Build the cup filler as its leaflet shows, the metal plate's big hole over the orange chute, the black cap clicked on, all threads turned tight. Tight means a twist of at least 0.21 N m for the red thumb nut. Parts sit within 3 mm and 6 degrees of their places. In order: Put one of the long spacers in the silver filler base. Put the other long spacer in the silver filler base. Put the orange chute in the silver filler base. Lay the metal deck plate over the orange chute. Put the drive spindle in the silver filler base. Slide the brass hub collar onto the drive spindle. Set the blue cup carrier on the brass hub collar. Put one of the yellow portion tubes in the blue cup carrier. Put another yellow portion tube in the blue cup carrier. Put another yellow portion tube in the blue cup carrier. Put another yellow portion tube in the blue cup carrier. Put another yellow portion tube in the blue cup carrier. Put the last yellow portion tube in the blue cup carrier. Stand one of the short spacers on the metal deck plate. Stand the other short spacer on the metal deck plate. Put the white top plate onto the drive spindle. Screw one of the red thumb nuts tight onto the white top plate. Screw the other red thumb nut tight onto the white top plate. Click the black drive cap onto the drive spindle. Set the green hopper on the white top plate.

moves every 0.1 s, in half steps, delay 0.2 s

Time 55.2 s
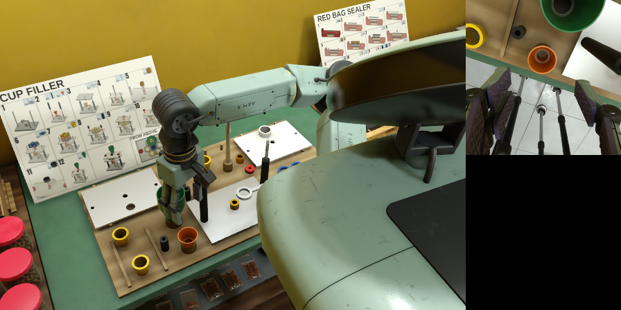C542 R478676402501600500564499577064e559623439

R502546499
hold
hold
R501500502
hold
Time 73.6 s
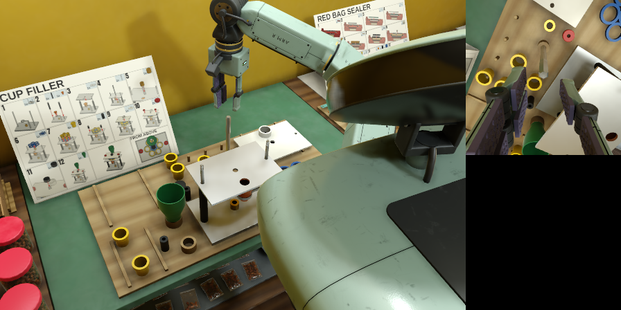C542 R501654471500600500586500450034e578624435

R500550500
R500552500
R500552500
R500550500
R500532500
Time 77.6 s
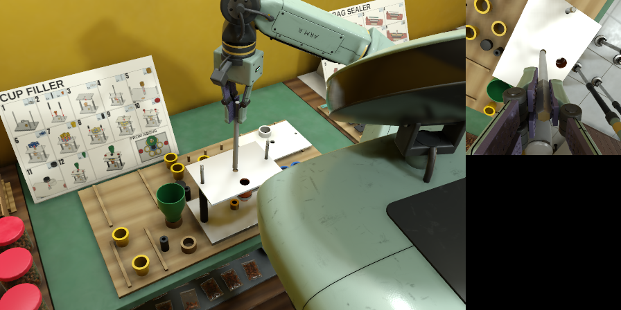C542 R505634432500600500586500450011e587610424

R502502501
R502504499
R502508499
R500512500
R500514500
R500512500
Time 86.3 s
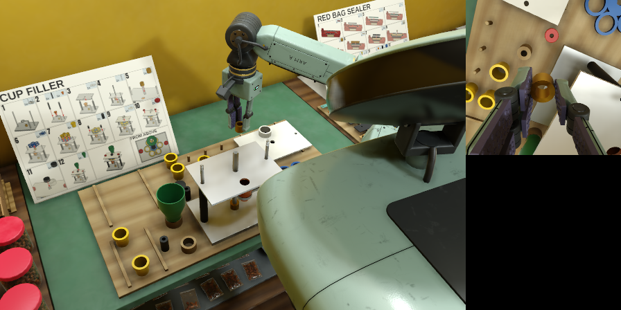C542 R508663463500600501579501439022e589628432

R492460405
R491468409
R491478417
R493498438
R495512460
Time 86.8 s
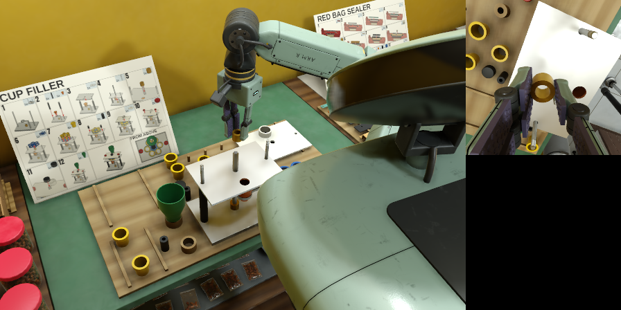C542 R506652439500600501579501439022e591620427

R497514482e505498496
R500506494
hold
hold
R499502502
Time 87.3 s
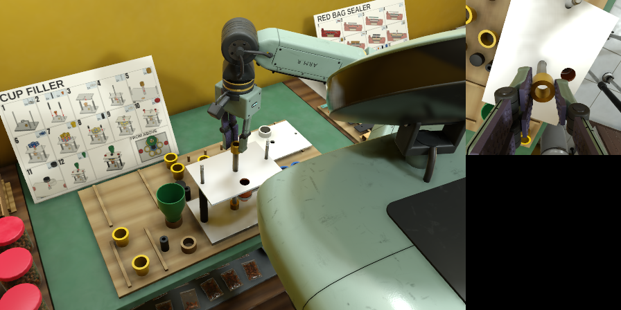C542 R506654431500600500579500438022e592618425

R499506502
R498512501
R500518500
R500524500
R500532500
R500544500
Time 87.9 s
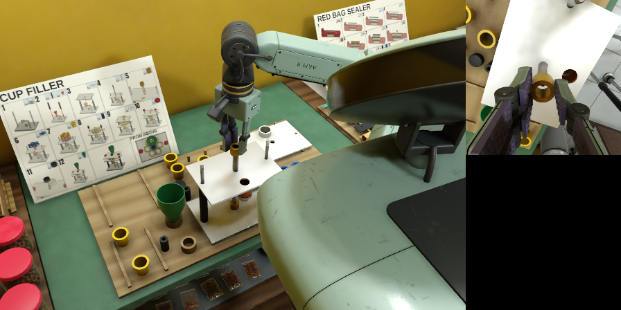C542 R505656432500600500579500439022e592619426

R500550500
R502546499
R500538500
R500520500
R500506500
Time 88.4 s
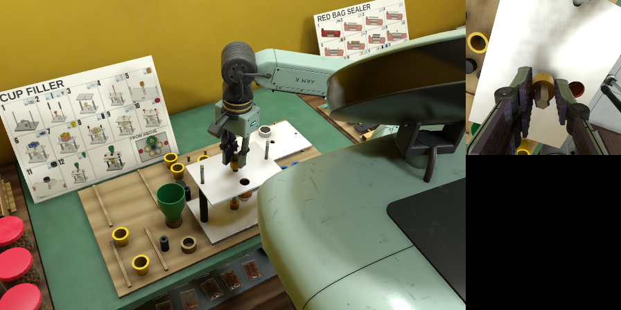C542 R505667432500600500579500438022e594624427

hold
hold
R500500500500500500513
hold
hold
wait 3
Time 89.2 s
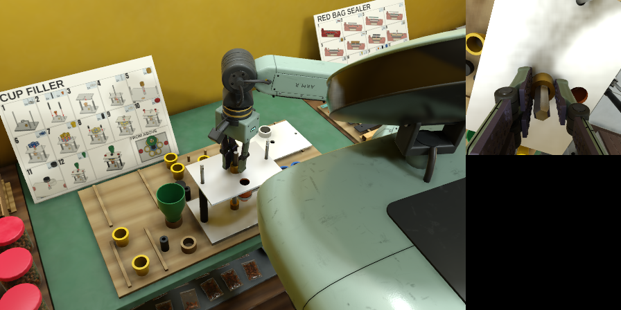C542 R506670432500600500579500439023e594625428

hold
hold
R500488500
R500468500
R500442500
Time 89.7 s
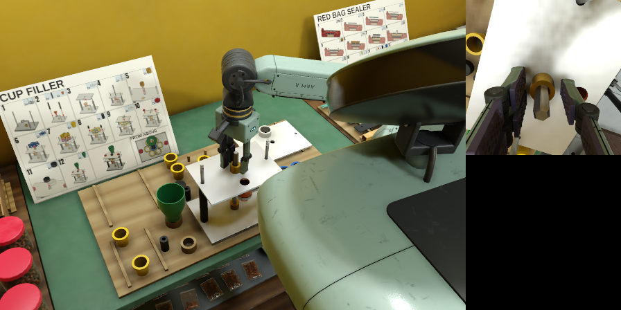C542 R506670432500600500579500439035e594625428

R500420500
R508418506500498500540
R523432516500498500540
R545466533500498500540
R561504547500498500540
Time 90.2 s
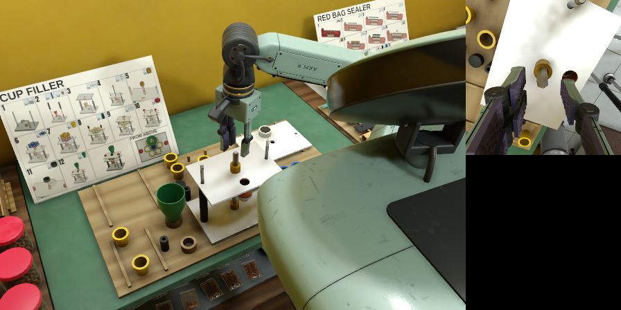C542 R506654432500600500579500439036e593619426

R574534558499498498540e554536479
R576550558499498498540e558520463
R573558554500496500540e556522462
R573566552502496499536e552534469
R568570551e545524467
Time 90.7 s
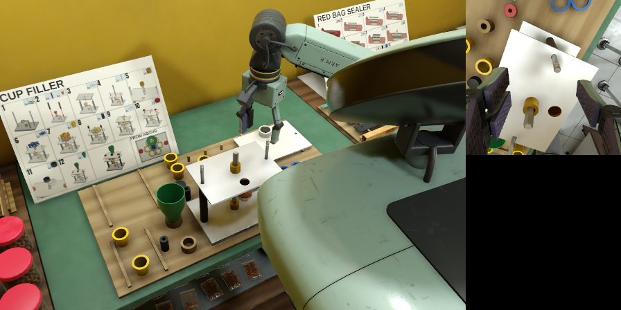C542 R521656444500600499580500441073e603624420

R566574550502498499500e539522468
R563580547500496500500e535534476
R557586542500496500500e531550485
R547590535
R535594528502498499500
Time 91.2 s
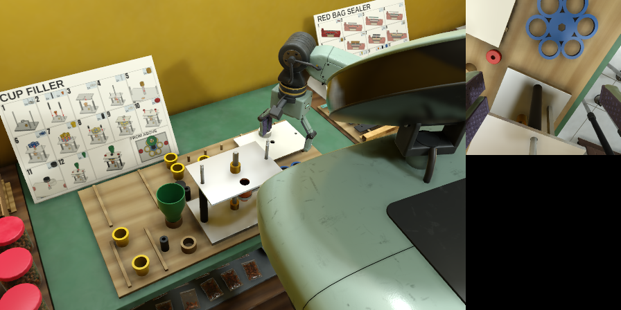C542 R539675457499600499582500443108e615632413

R524586518
R513570509
R505546503
hold
hold
